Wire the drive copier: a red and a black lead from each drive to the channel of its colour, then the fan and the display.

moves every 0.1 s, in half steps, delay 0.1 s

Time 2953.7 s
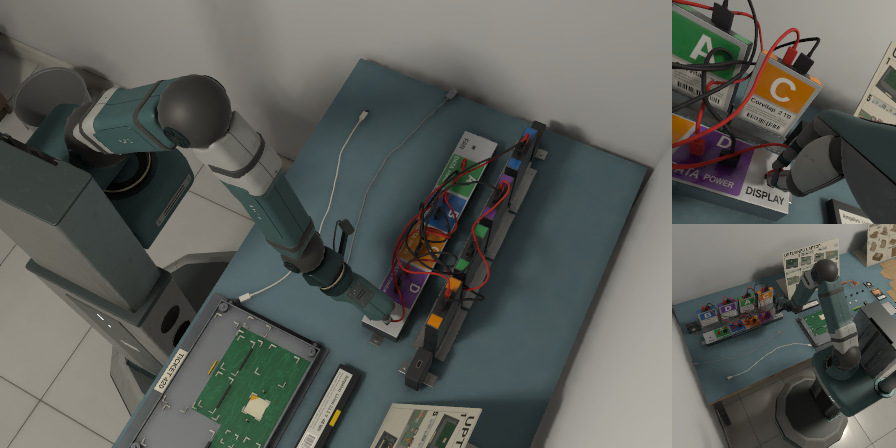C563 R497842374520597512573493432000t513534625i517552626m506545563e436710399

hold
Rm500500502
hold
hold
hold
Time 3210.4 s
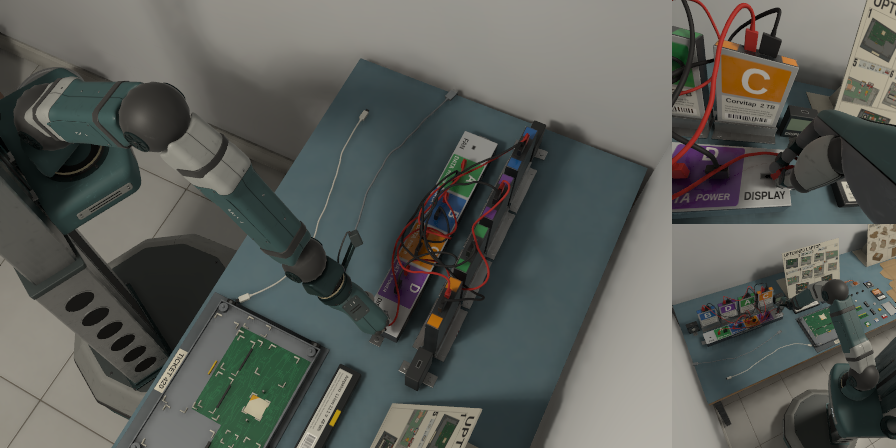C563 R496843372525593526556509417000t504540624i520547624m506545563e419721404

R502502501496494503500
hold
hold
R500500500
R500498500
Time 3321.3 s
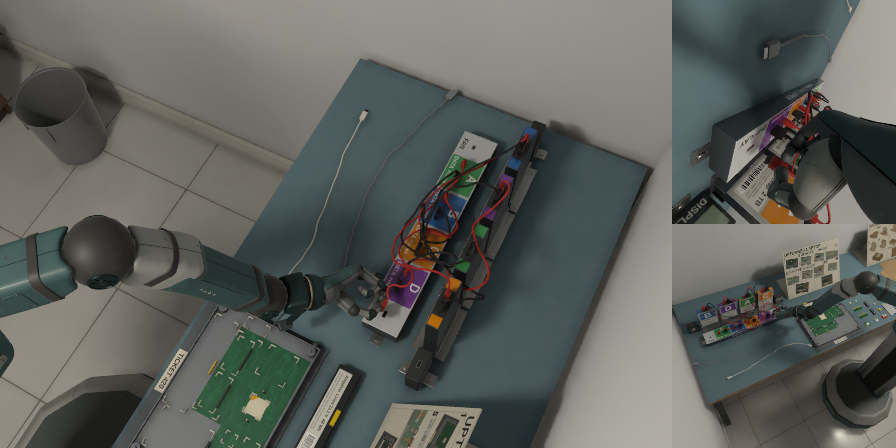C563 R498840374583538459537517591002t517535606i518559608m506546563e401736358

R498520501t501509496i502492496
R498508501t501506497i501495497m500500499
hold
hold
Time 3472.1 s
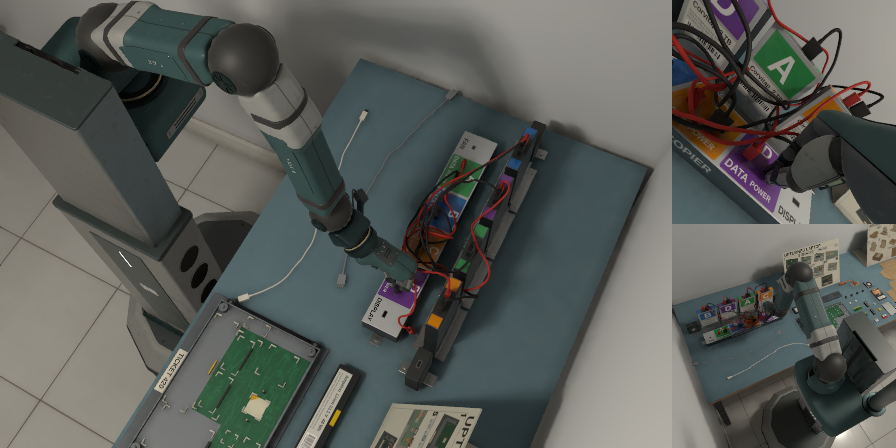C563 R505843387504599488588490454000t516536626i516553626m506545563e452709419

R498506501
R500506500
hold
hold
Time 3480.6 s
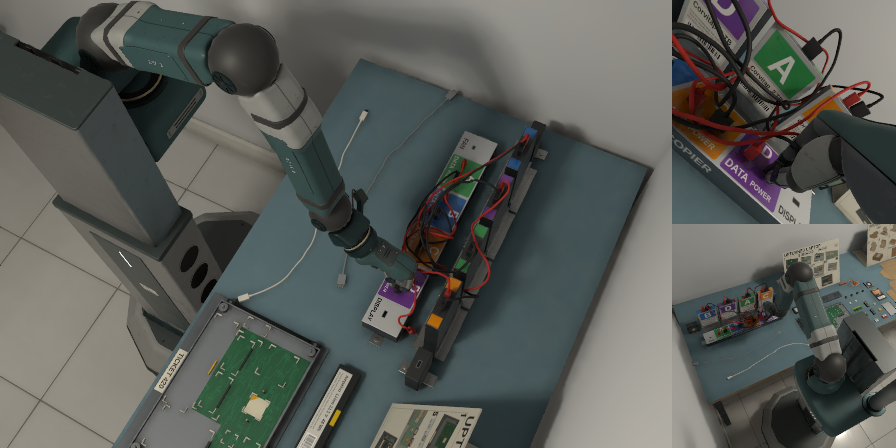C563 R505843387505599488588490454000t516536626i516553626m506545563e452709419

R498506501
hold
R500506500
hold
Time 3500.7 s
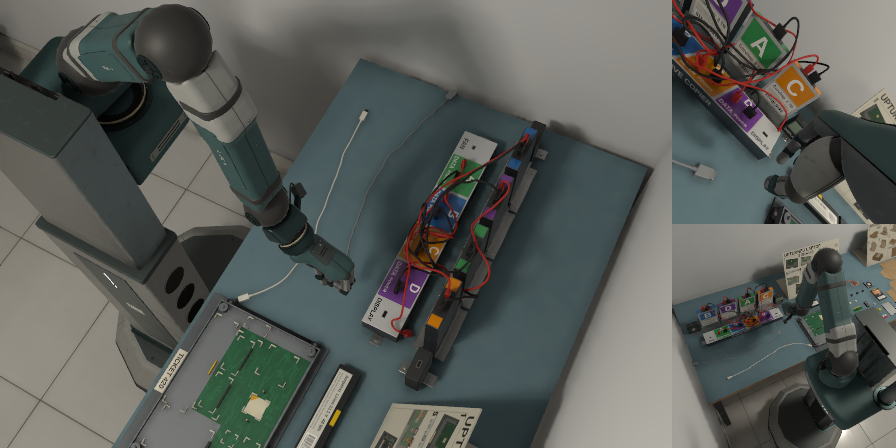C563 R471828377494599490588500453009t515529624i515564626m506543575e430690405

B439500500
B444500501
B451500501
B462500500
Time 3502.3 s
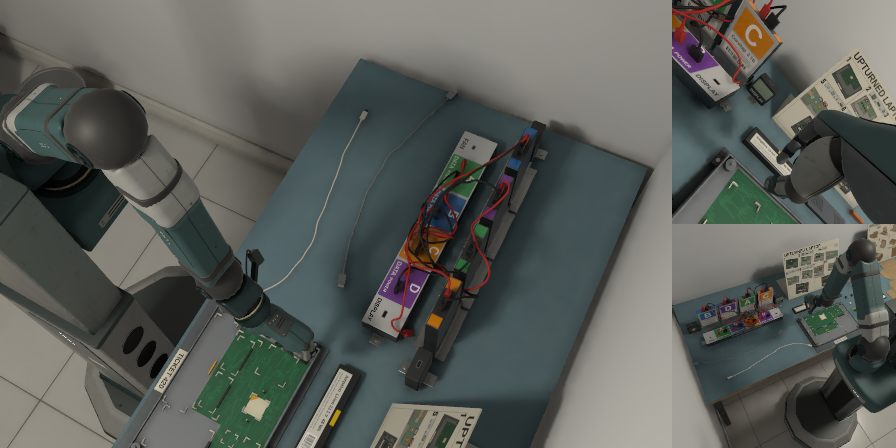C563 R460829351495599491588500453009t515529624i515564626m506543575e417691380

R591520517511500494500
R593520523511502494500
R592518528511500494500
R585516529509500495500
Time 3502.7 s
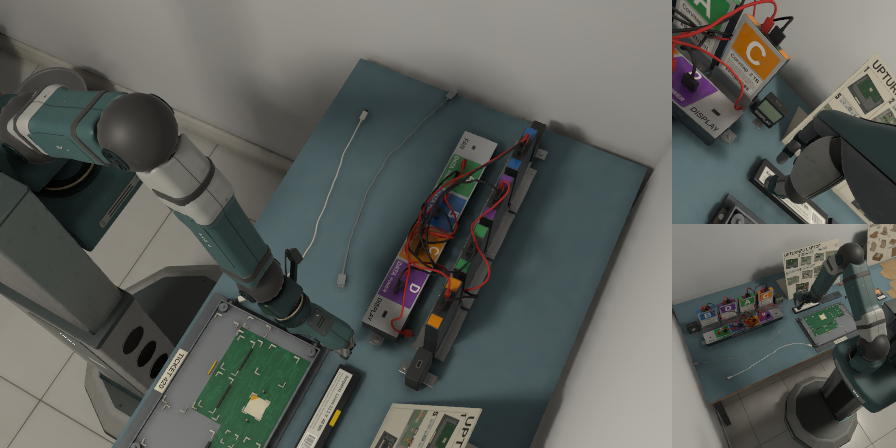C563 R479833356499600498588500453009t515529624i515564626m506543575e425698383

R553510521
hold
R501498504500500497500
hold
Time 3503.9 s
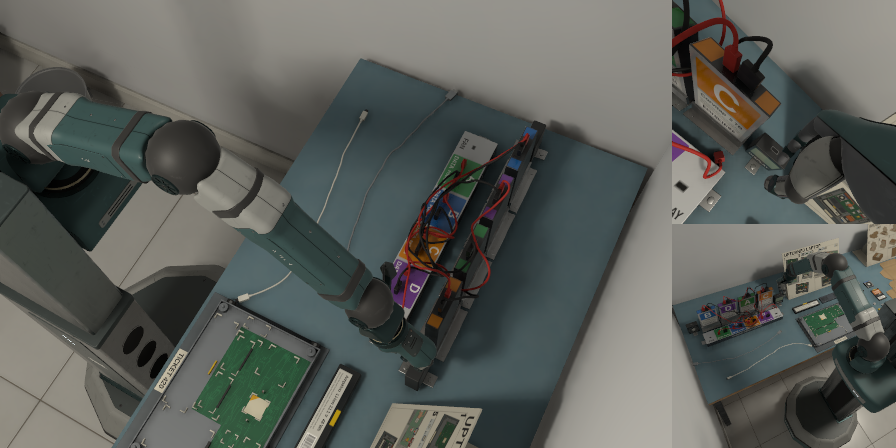C563 R507830349472595516583533455009t515529624i515564626m506543575e435716382

hold
R500498500
hold
R498502501497500497500t500502500i500498500
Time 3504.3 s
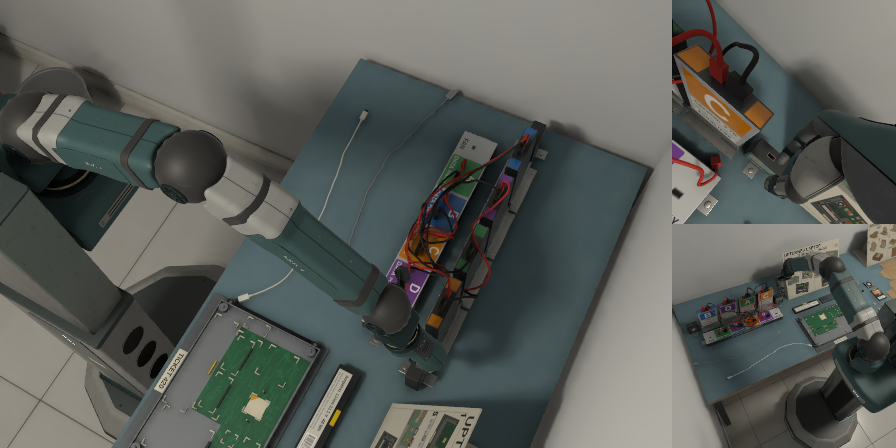C563 R508830348470594517582535455009t515529624i515564626m506543575e435718381

R480508511492500486500t500501500i500499500
R459514523487500474500
R448522534486502470500
R452532539489506468500
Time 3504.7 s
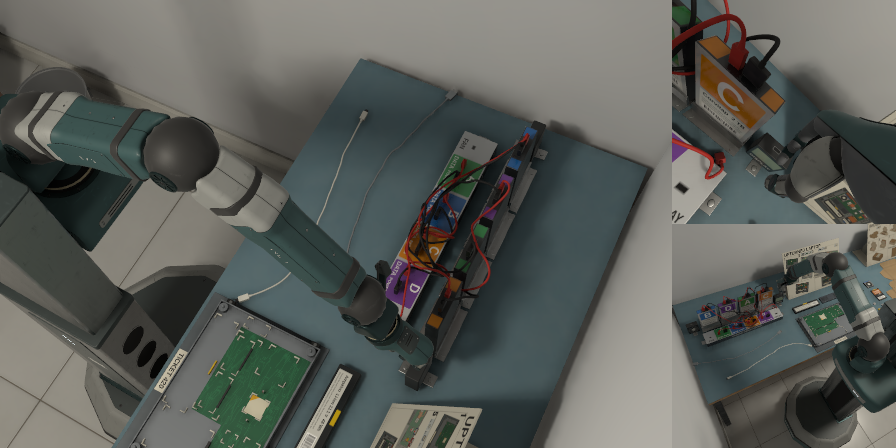C563 R502833352485598510586518453008t515530624i515563626m506543575e432709383

R461538541493508469500
R471538541496510473500
R486532534501508482500
R500528526505508491500
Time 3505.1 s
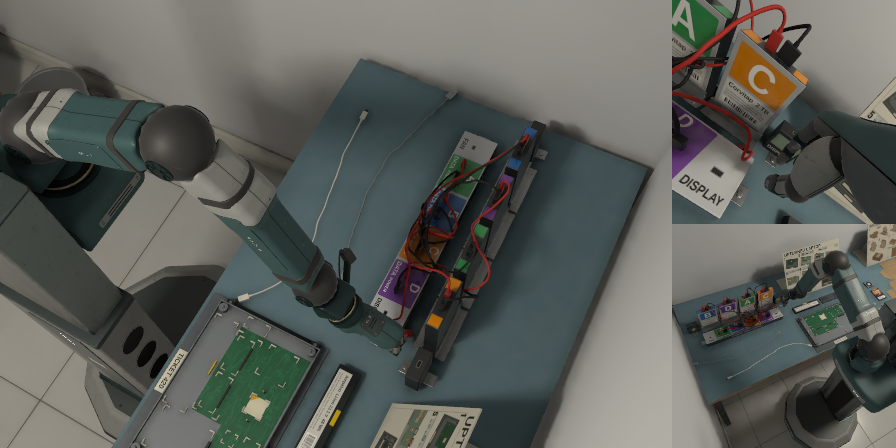C563 R496840360504600507585500447008t515530624i515563626m506543575e433709385

R504518515
R502506506502502499500
hold
hold
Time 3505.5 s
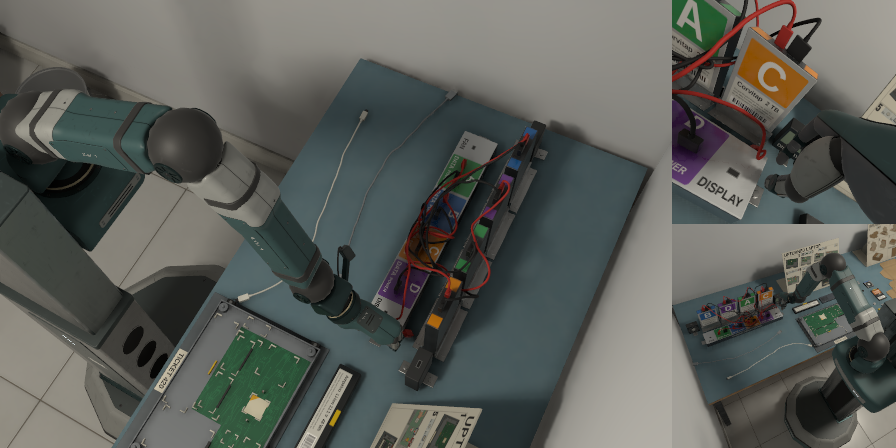C563 R497843362506599509584500445008t515530624i515563626m506543575e434711385

R512500511502500499500t500501500i500498500
R520502525503500497500i500499500
R520502528503500497500
R516502523503500497500
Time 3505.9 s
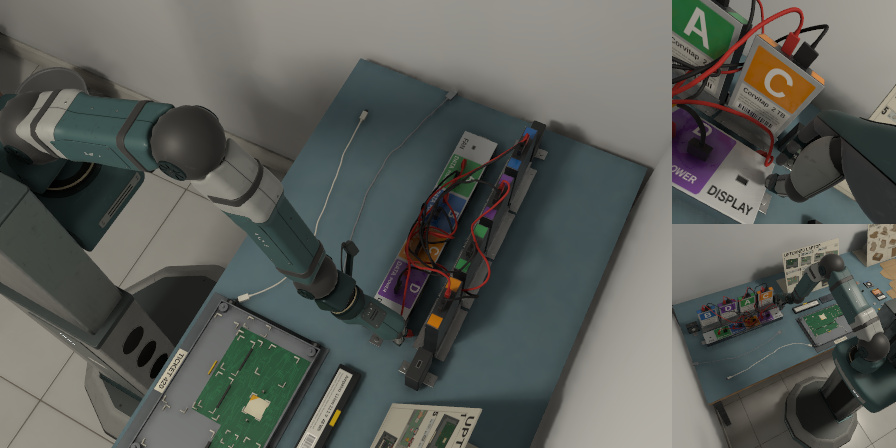C563 R500843366508599511584500445006t515531624i515562626m506543575e435712388

R508500514
hold
hold
Rt500505500i501495500
hold
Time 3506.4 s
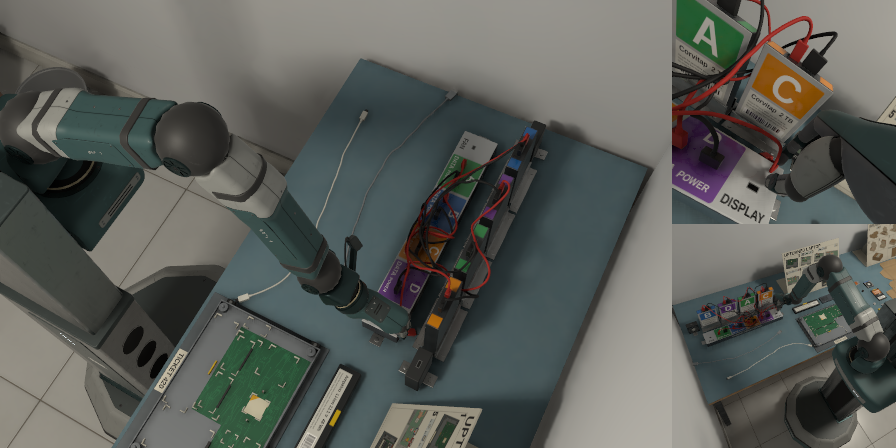C563 R501843368508599512584500445006t515531624i515562626m506543575e436712388

Rt500505500i501494500
Rt500505500i500494500
Rt500504500i500494500
Rt500505500i501494499
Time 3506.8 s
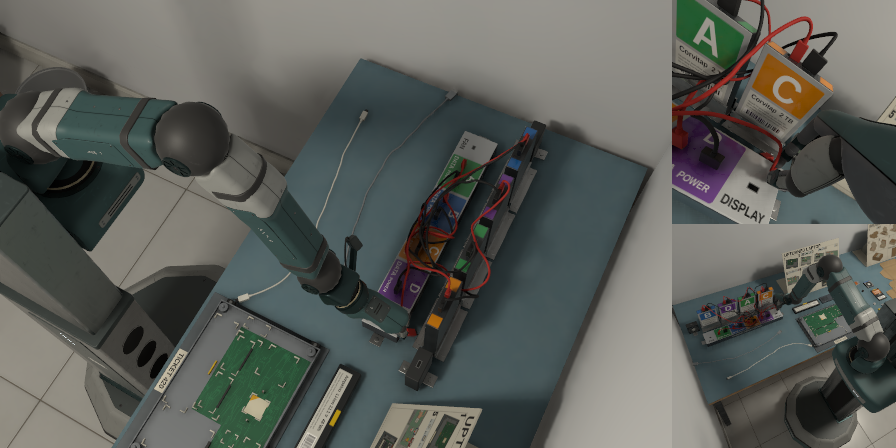C563 R501843368508599512584500445000t515537625i516555626m506543575e436712388

Rt500505500i501493499
Rt500505500i501494498
Rt500507500
hold
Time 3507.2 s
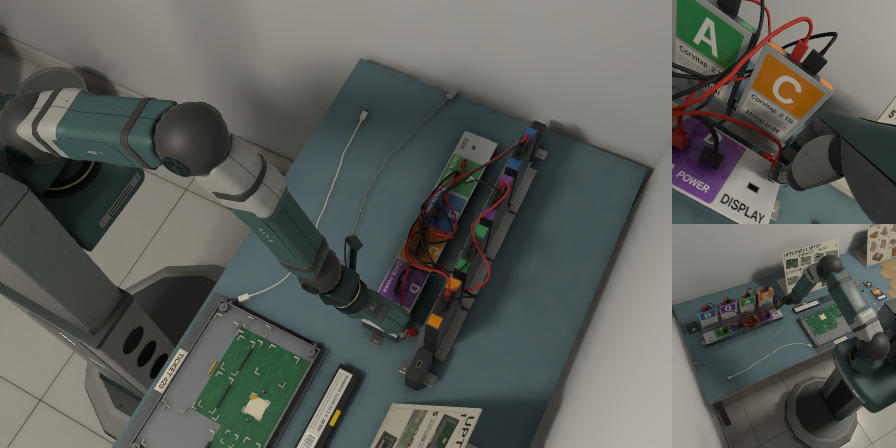C563 R501843368508599512584500445000t515540625i517550625m506543575e436712388

Rt501509497i501495498m500500499
Rt502516495i502490496m500500497
Rt502520493i503486494
Rt502520494m500500497
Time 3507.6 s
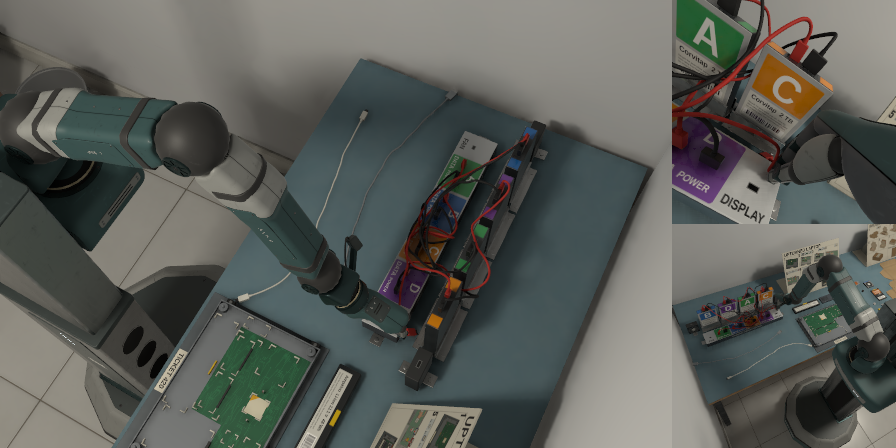C563 R501843368508599512584500445000t514539626i518547624m506543573e436712388

Rm500500497
Rm500500497
Rm500500497
Rm500500497
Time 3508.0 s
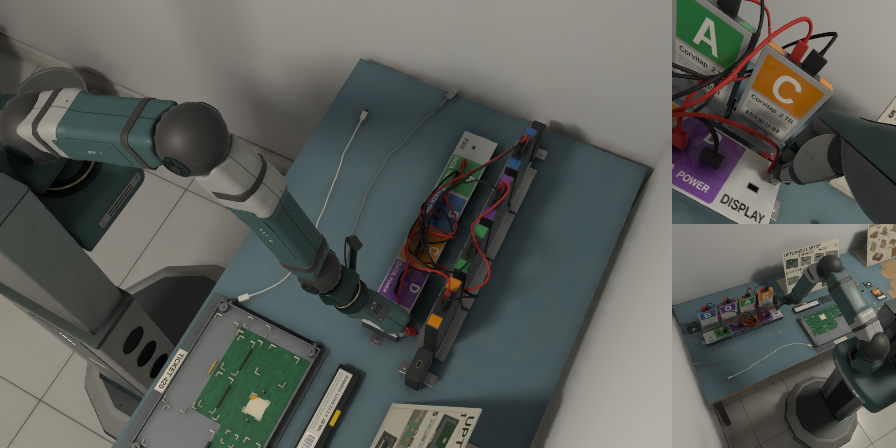C563 R501843368508599512584500445000t513539626i517547624m506544569e436712388

Rm500500497
Rm500500497
Rm500500497
hold
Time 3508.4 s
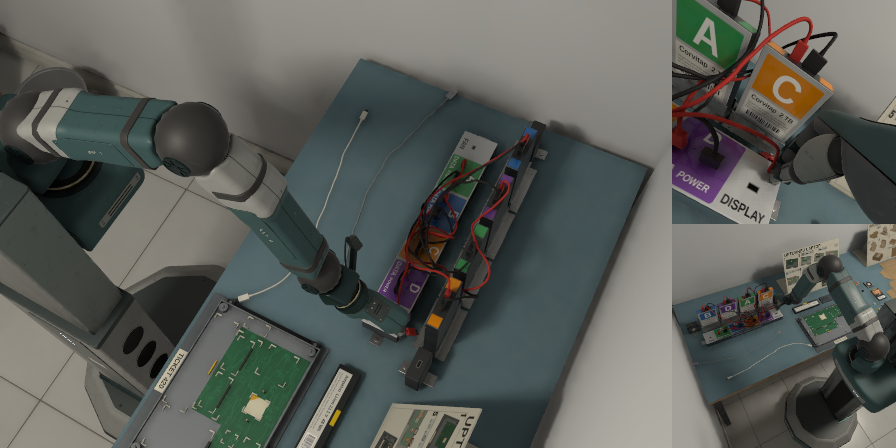C563 R501843368508599512584500445000t513539626i517547624m506544565e436712388

Rm500501498
hold
Rm500501499
Rm500501499
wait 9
R502498499
R505490493
R508478491
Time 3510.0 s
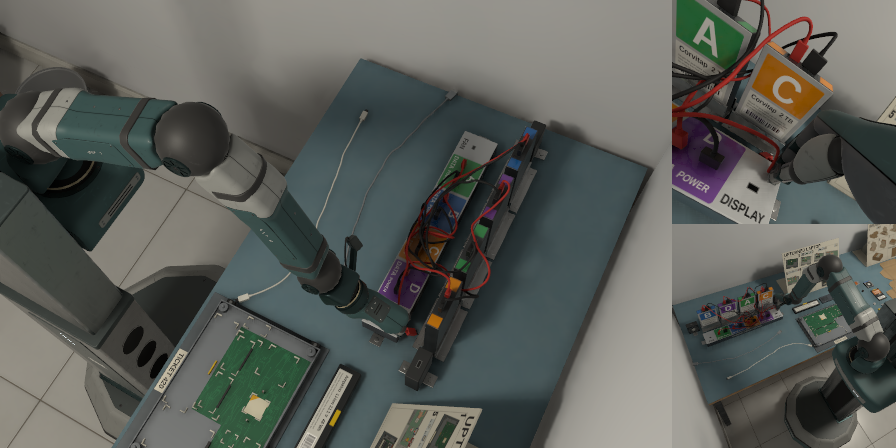C563 R501843368508599512584500445000t513539626i518547624m506545563e436711388

R505468491
R501464494
R495460497
R489462499500500503500t502504498i500504501m500499502
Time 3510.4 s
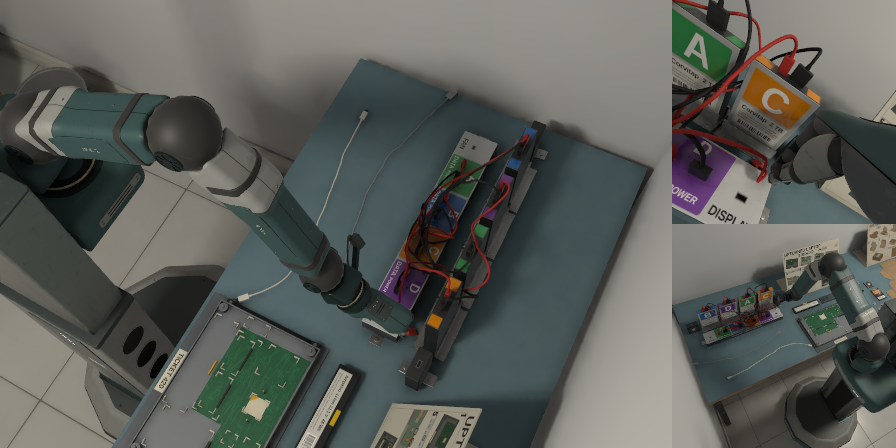C563 R502836366508599511583499445000t513539626i518547624m506545563e433706389

R490474500i500505501m500498506
R497490500500500500500t501503498i500504501m500498508
Rt501506498i501497499m500499507
Rt501506498m500500502
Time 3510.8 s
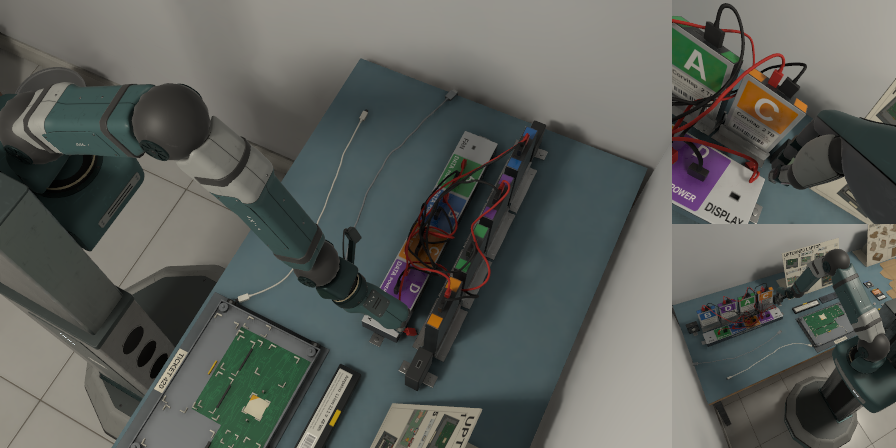C563 R501832366508599511583500445000t514540625i517552626m506543569e432703389

R497500503
R486500509502502499500m500501498
R474498516
R462498523503504497500
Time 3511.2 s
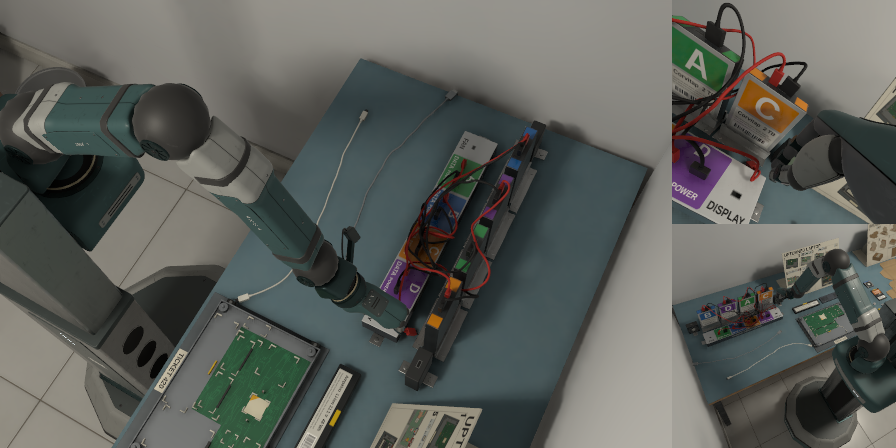C563 R499832367508599512583500444000t514541625i518552626m506544569e431701390

R450498530506506498500m500500499
R436502539510510500500
R428506548514512501500t501504498
R427512553518516506500
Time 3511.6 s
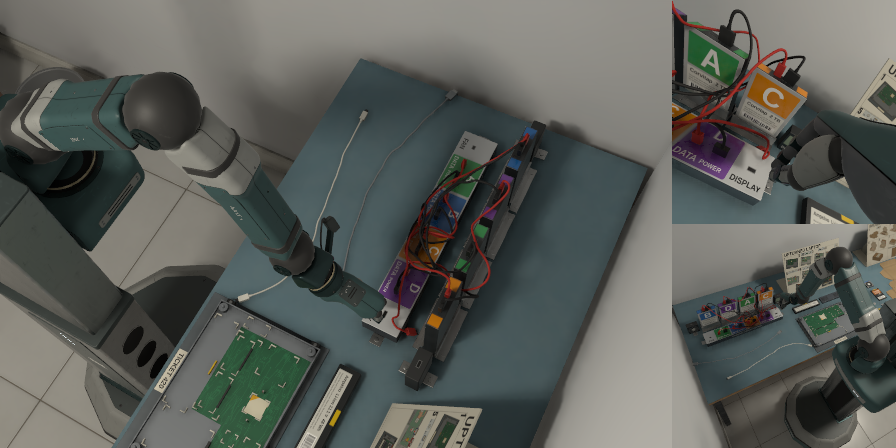C563 R487832374510598517580502440000t514541625i518552626m506544568e429697392

R430518557522520508500
R437524556523522510500i500497499
R443528556523522510500
R450528553520522509500
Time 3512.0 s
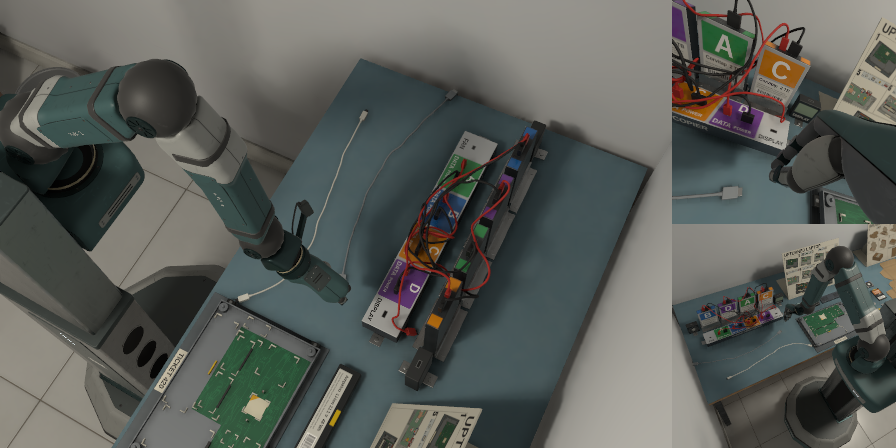C563 R473836386509595530570516430000t514540624i518551626m506544568e429696395

R457528545519520508500
R465526536515516506500
R469522525511514504500
R472514510505510503500i501498499
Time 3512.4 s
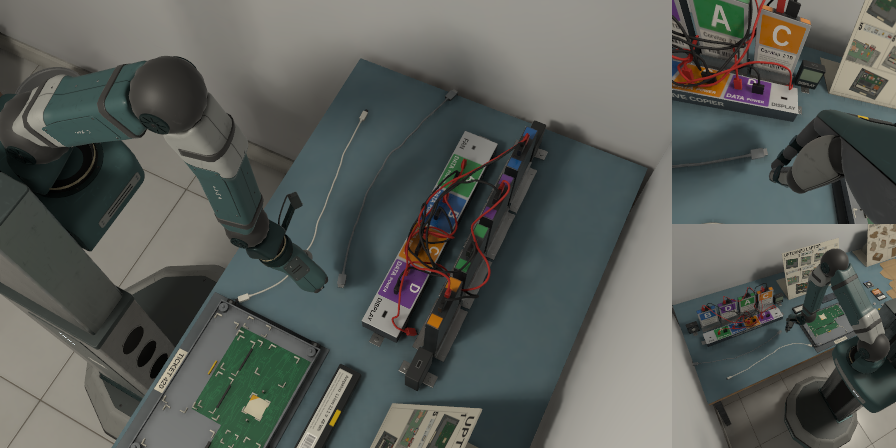C563 R464841396509591541558528424000t514540624i518551625m506544568e432699397

R474510500503506503500
R485504497
Rt501504499i500498499
hold
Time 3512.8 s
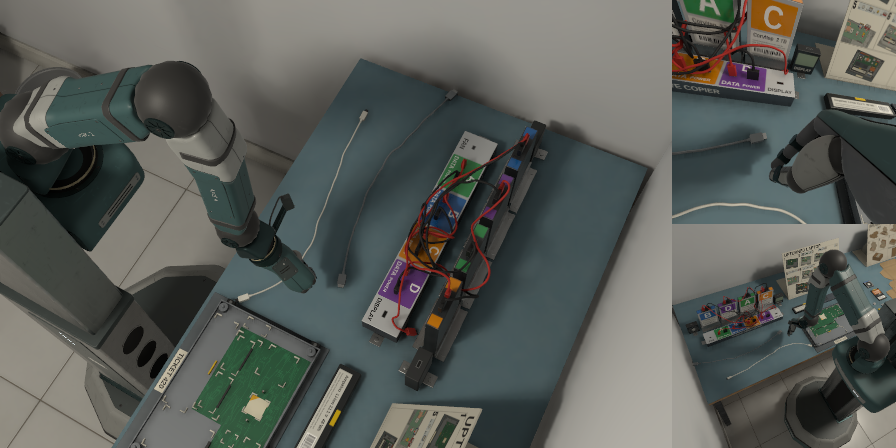C563 R460843396510590542555531422000t514541624i519552625m506544568e432700396

hold
R499500496498498501500
R496500495
R496500495498498501500
hold
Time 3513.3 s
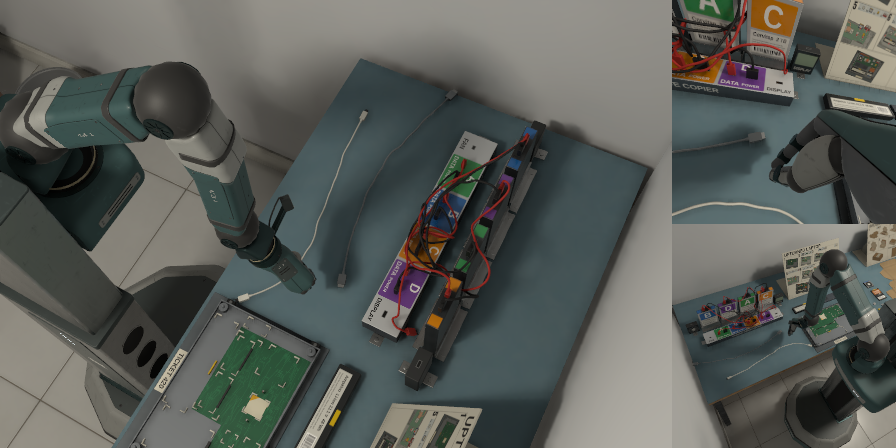C563 R459843395508591542555530423000t514541624i518552625m506544568e432700395

R500500500
hold
hold
R496500498
R495500497500502500500
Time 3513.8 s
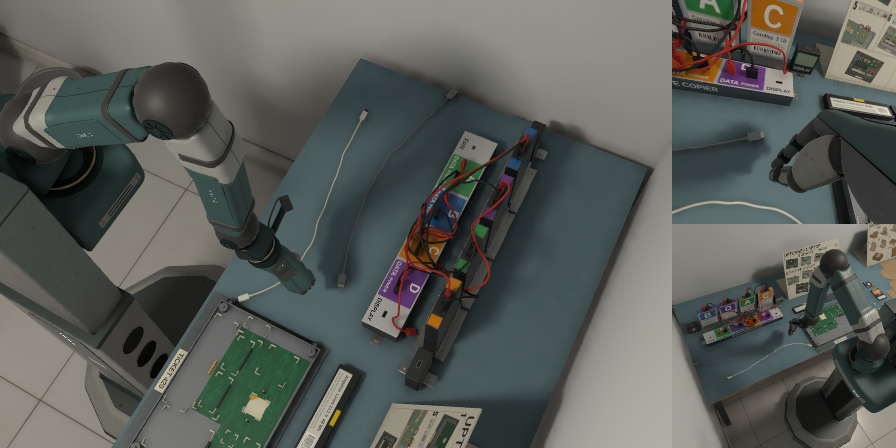C563 R459843395508591541556530423000t514541624i518552625m506544568e432700395

R495500497t500503498
hold
R500500500
hold
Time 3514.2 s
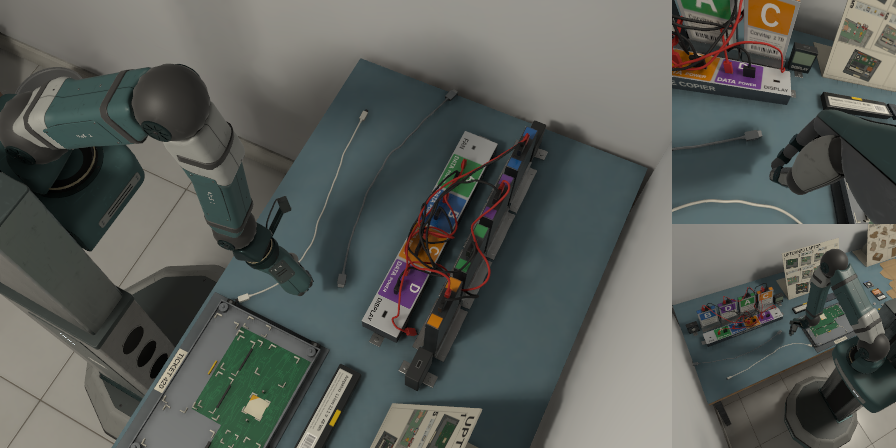C563 R458843395508591541555530422000t514541623i518552625m506544568e432700395

R500500500
R496500498
R495500497498498501500
hold
R499500498
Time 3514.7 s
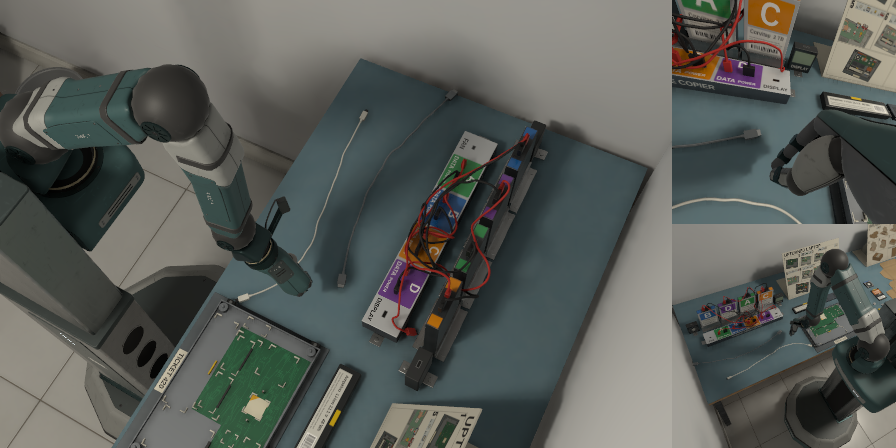C563 R457843394508591541556530423000t514541623i518552625m506544568e431699394

hold
hold
R497500497
R493500495t501504499
R495500497499502498500
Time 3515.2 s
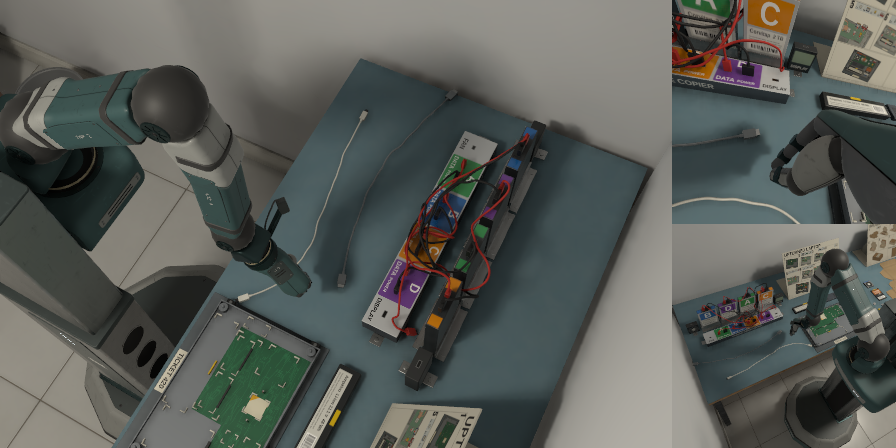C563 R457843394507591541556530422000t514541623i518552625m506544568e431699394

hold
R500500500500500500500
hold
hold
R497500497
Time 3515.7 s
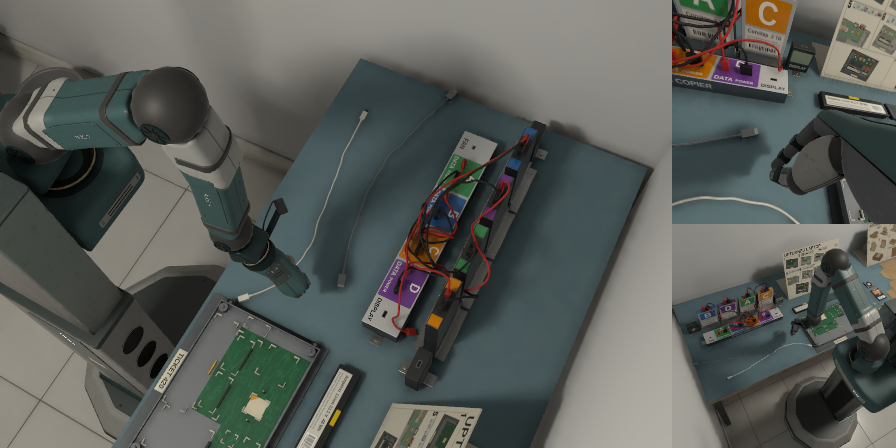C563 R456843393508591541555530422000t514541623i518552625m506544568e431700394

R495500497498498501500
hold
hold
hold
R496500498
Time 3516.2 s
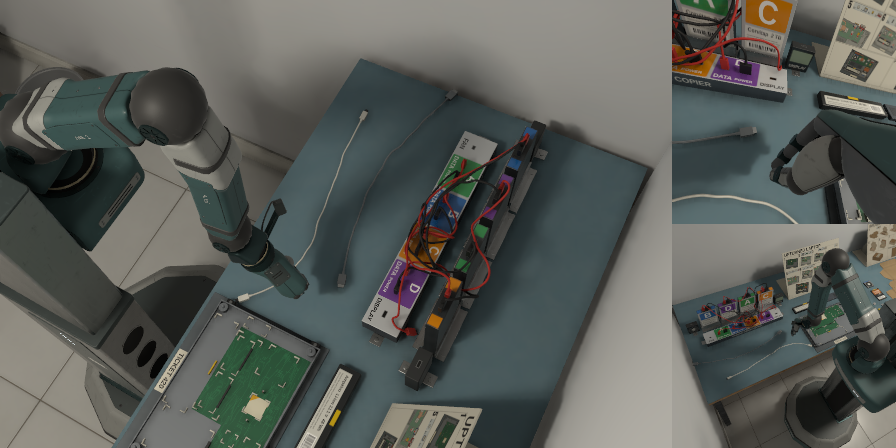C563 R456843393507591540556530423000t514541623i518552625m506544568e431699393

R493498495500502500500
hold
R499500498
hold
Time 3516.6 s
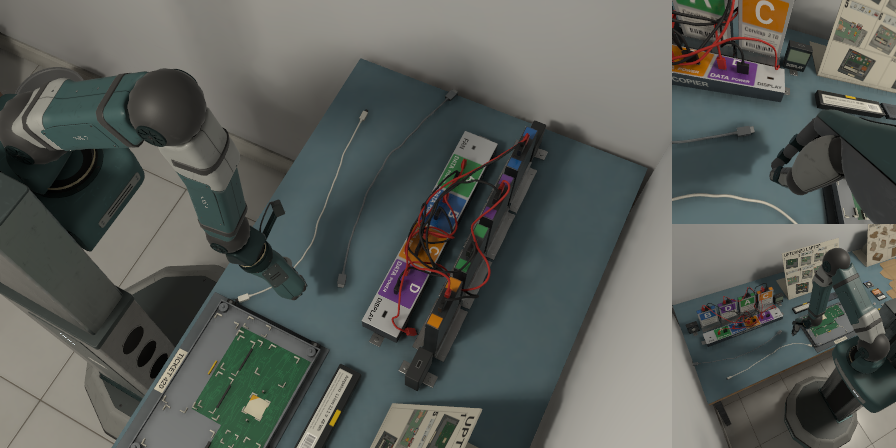C563 R455843392508591540555530422000t514541623i518552625m506544568e431699393

hold
R496500498
R495500497497498500500
R495500497
hold
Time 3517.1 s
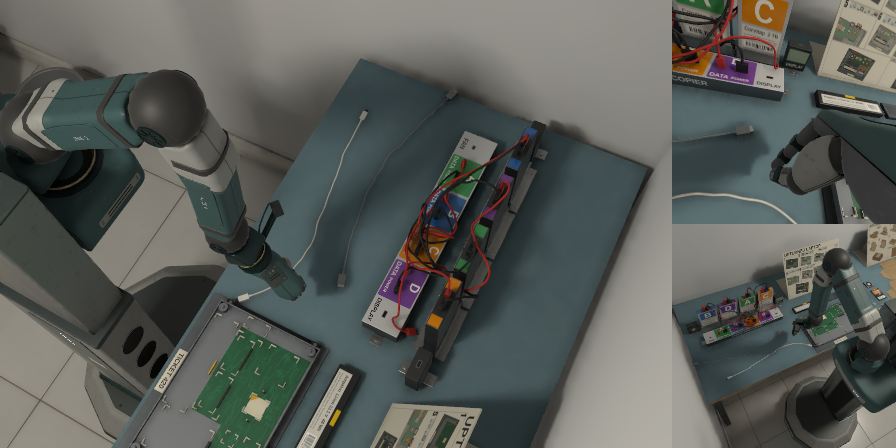C563 R454843392508592539556529422000t514541623i518552625m506544568e431699392

hold
hold
R496500498
R495500497500502500500
hold
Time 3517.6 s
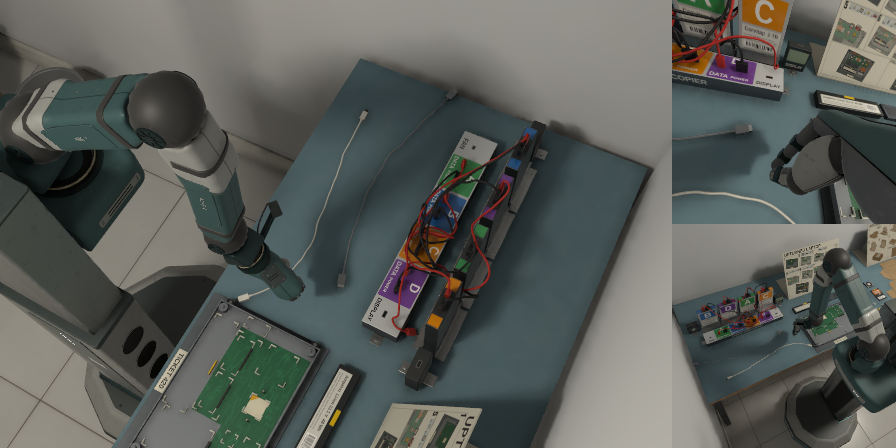C563 R454843391507592539556529422000t514541623i518552625m506544568e430699392

R499500498
hold
hold
R496498498498498501500
R495498497
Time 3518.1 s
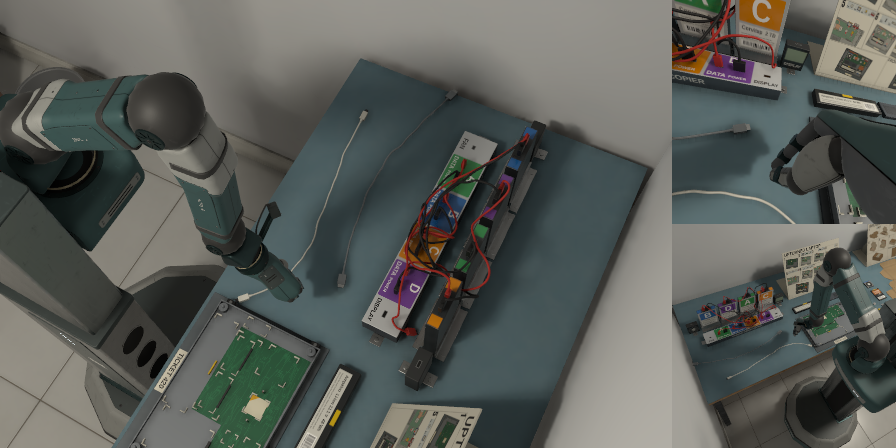C563 R453843391507592539556529422000t514541623i518552625m506544568e430699391

hold
R499500498
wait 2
R496500498
R495500497500502500500
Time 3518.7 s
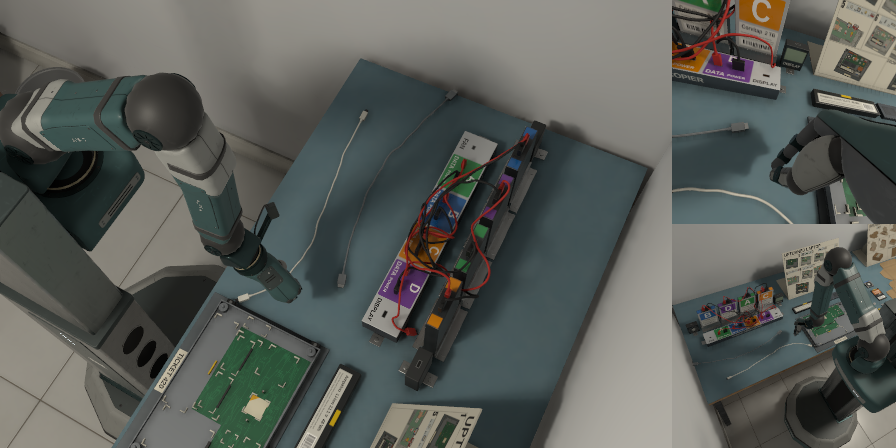C563 R452843391507592539556528422000t514541623i518552625m506544568e430699391

R495500497
hold
hold
hold
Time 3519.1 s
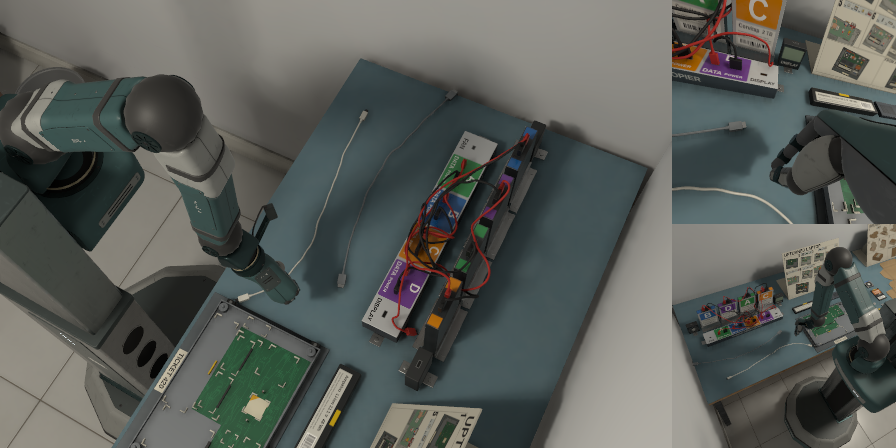C563 R452843390507592538555528422000t514541623i518552625m506544568e430699390

R497500497498498501500
R495500497
hold
hold
hold
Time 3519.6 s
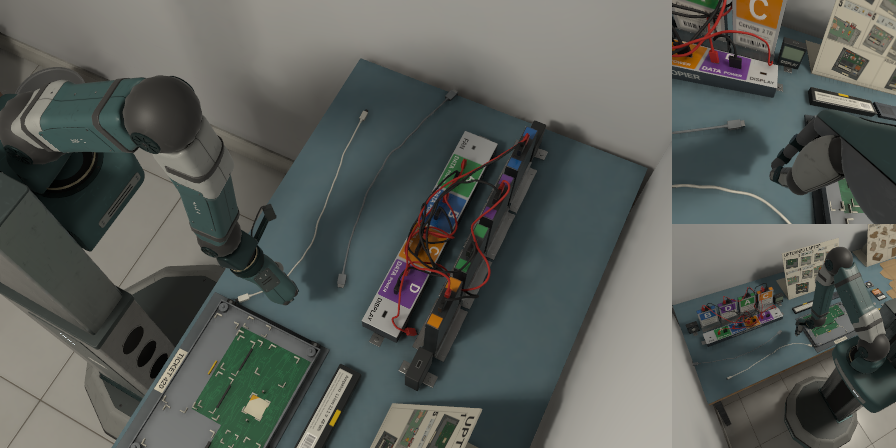C563 R451843390506592538556528422000t514541623i518552625m506544568e429699390

R512502508506512498500t500503499
R524506517513524494500
R526508520516530495500
R521506516517532499500t501503499
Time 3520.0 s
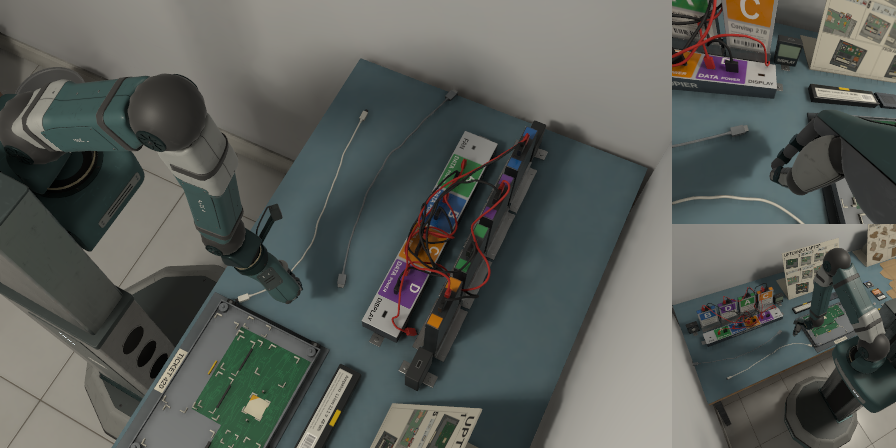C563 R455844392515589544545533417000t514541623i518552625m506544568e431701392

R513504510517532502500
R509504508515530503500
R505504503515530506500
R501504502516530507500
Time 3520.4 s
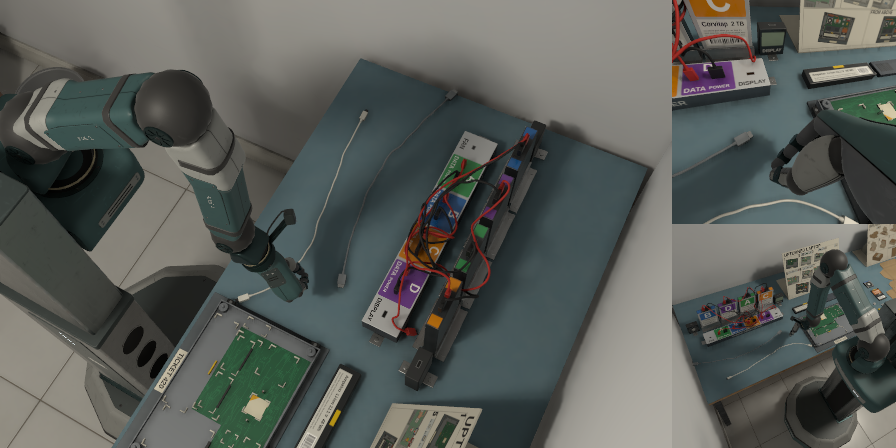C563 R458845395524583550525544414000t514541623i518552625m506544568e432701394

R500502500515532509500
R500502500515532509500
R500504500512530508500
R499506498511526507500
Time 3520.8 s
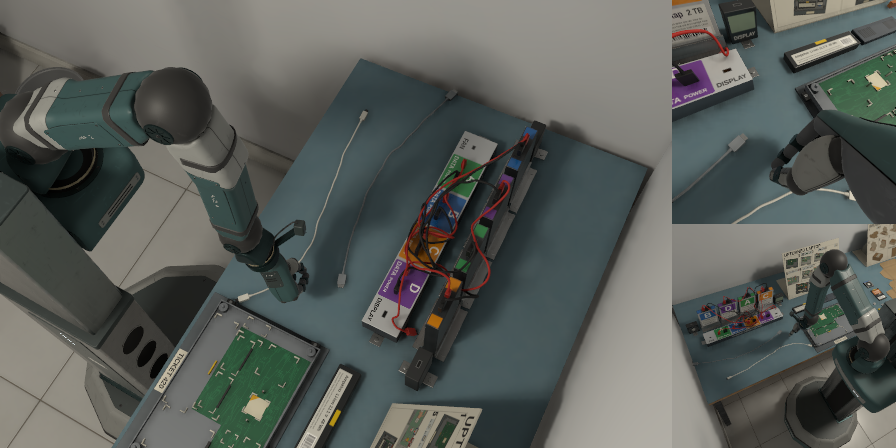C563 R458845395531580552502554416000t514541623i518552625m506544568e432701394

R500508500503508500500
R501510502495488494500
R501510502488476492500
R501508502487470490500
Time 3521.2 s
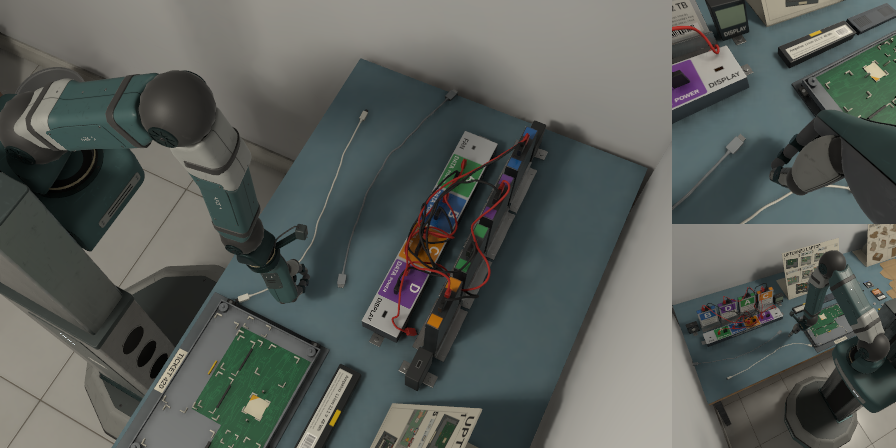C563 R458847395531580552506553415000t514541623i518552625m506544568e433703394

R500508500485468491500
R500508500485468491500
R503508500484470493500
R503510500485470494500
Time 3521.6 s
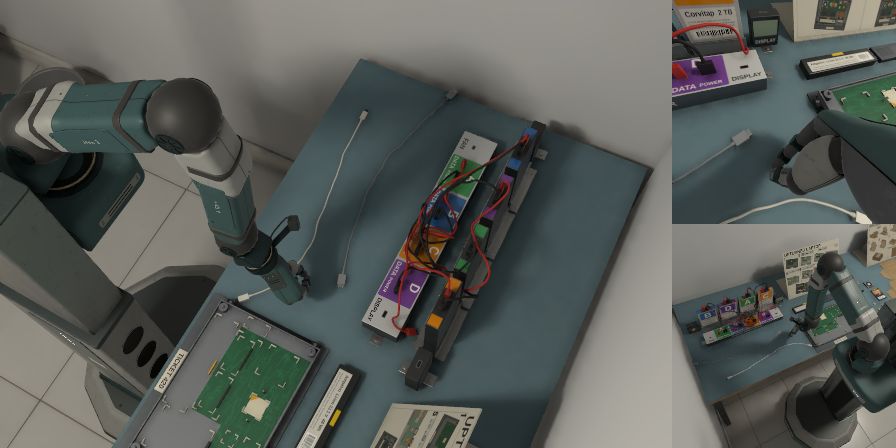C563 R458849395524584549529542414000t514541623i518552625m506544568e435706393

R501516502486472496500
R501522502489476499500
R501516502493486501500
hold
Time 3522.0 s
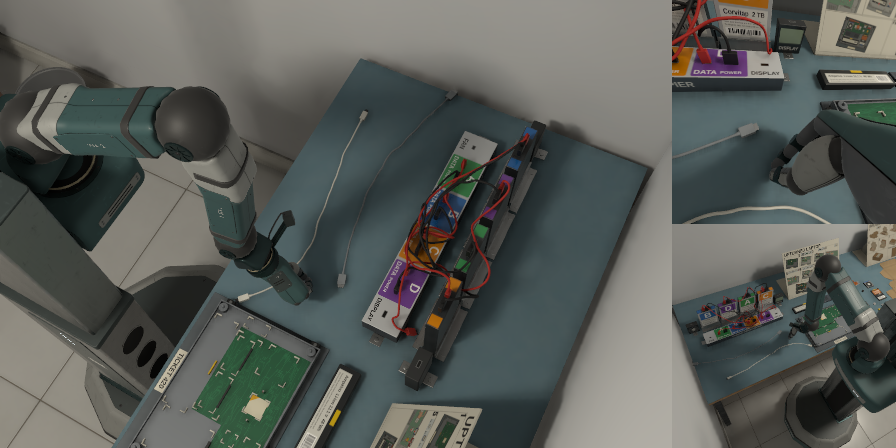C563 R458853395517588545544534417000t514541623i518552625m506544568e437710393

hold
R500500500500500500500
Rt501499500i500502501m500500501
Rt500491500i499510501m500500504
Rt500486501i498515501m500500506
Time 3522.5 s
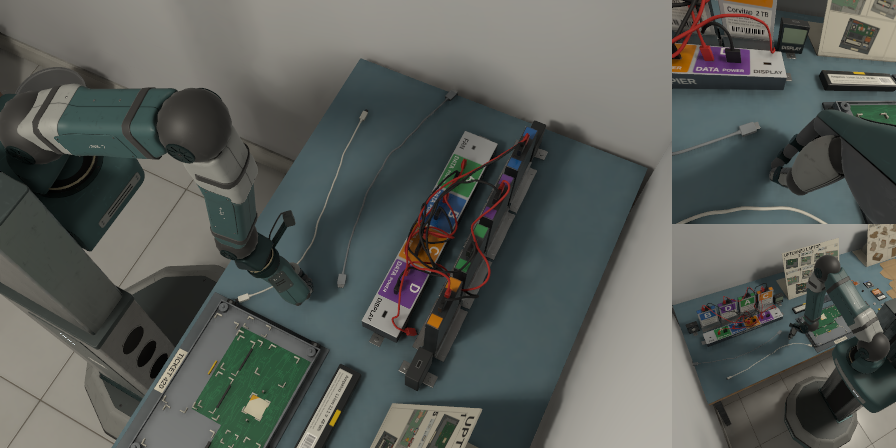C563 R458853395517588545544534417000t514540624i518553626m506544569e437710393

Ri498513500
Ri499510500
Rt501497500i498508500m500500501
Rt501500500
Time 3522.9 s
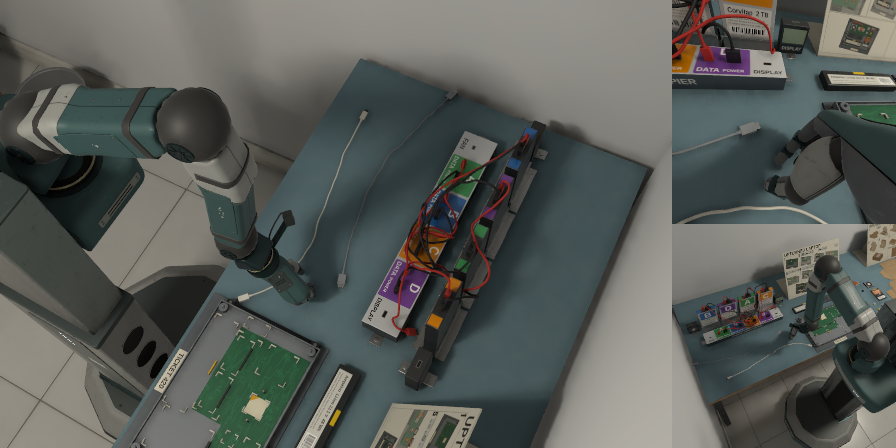C563 R458853395517588545544534417011t514527624i517563625m506544574e437710393

Ri497507501
Ri497507501
hold
R499498498
R499496498i497507502
R500494500
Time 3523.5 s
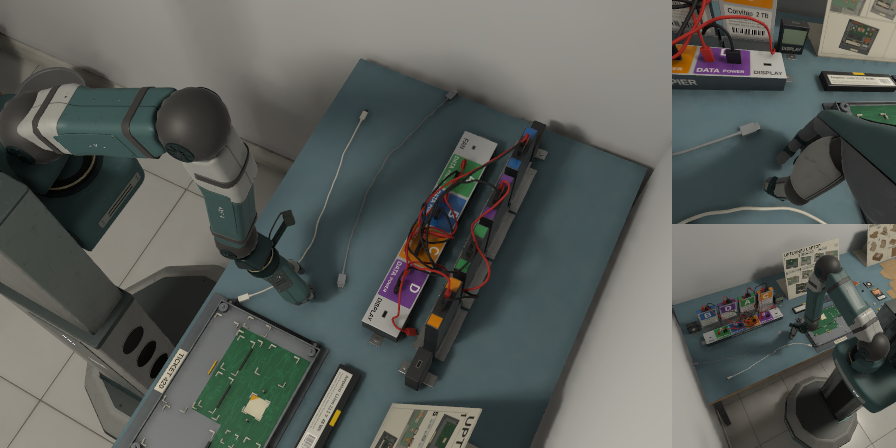C563 R458852395517588545544534417012t515527624i515566625m506544574e436709393

R500494500i498504501
Rt500501500
Ri500498499
Ri501496499
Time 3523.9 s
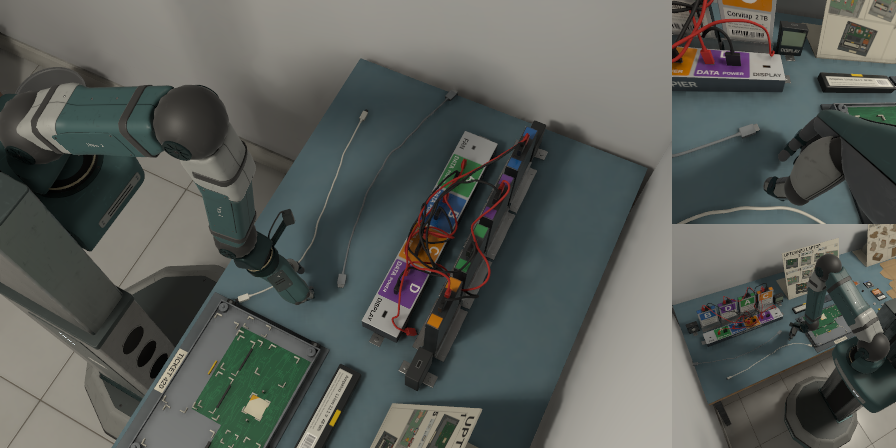C563 R458851395517588545544534417012t515528624i515568626m506544574e436708393

hold
R500496500t500499500i500499500
R500482500
R497468500498498501500
R488462492491488502500
R479464481485476504500
